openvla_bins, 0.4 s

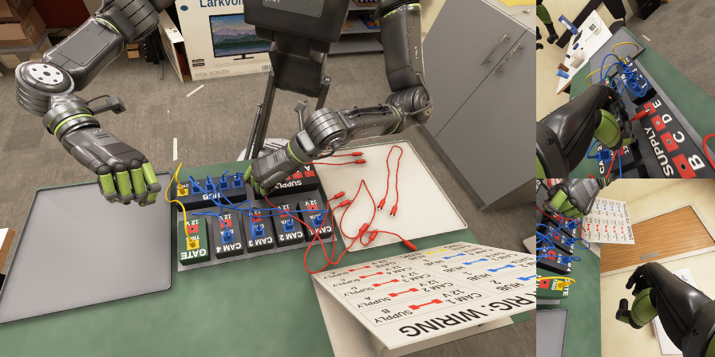R -224 49 421, 7 95 30, 94 3 -34, 11, tips 17 29 106, 17 66 108, 6 44 74, -10 40 66, -21 39 60. L -4 17 636, -4 56 83, 98 -14 14, 13, tips 17 -27 106, 18 -67 107, 6 -43 74, -10 -40 66, -21 -39 59. Base. Camera 625, 5 -56 -82

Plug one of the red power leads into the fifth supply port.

128 128 128 128 128 128 30 128 128 128 128 128 128 128 128 128 128 128 128 128 128 128 122 137 158 128 128 128 34 128 128 128 128 128 128 128 128 128 128 128 128 128 128 128 128 128 128
